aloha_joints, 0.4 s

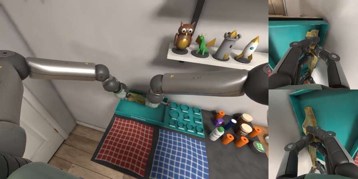R joints 100 1 -117 89 -56 -23 -1, 623 69 89, 55 9 -83, -84 6 -54, 0, tips 0 -9 144, 23 -8 143, 0 7 149, -23 -5 144. L joints 98 52 -115 109 -45 -26 -39, 629 243 92, 56 -9 -83, 83 6 55, 0, tips 0 5 145, 23 6 143, 0 -11 150, -23 4 144. Torso joints 789. Base. Camera 134 28 650, 69 22 -69, 31 -95 0
[1.705, 0.915, -2.012, 1.906, -0.779, -0.449, -0.684, 0.00, 0.000, 0.005, 0.145, 0.023, 0.006, 0.143, 0.000, -0.011, 0.150, -0.023, 0.004, 0.144, 1.739, 0.014, -2.040, 1.548, -0.985, -0.402, -0.019, 0.00, 0.000, -0.009, 0.144, 0.023, -0.008, 0.143, 0.000, 0.007, 0.149, -0.023, -0.005, 0.144, 0.789, 0.000, 0.000, 0.000]

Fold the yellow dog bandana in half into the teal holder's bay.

[1.743, 0.924, -2.023, 1.932, -0.788, -0.443, -0.664, 0.00, 0.000, -0.011, 0.136, 0.023, 0.006, 0.143, 0.000, 0.007, 0.142, -0.023, 0.005, 0.143, 1.761, 0.021, -2.026, 1.579, -1.006, -0.418, 0.009, 0.00, 0.000, 0.006, 0.137, 0.023, -0.008, 0.142, 0.000, -0.008, 0.142, -0.023, -0.007, 0.142, 0.789, 0.000, 0.000, 0.000]
